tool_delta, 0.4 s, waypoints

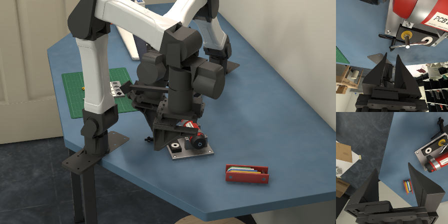R -9 722 1114, -2 100 1, 19 0 98, 75. L -27 796 1286, -35 93 -10, 30 1 -95, 24. Camera 846, 1 50 86, 100 -1 0

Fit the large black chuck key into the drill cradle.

R500500500 L516502533500504501500
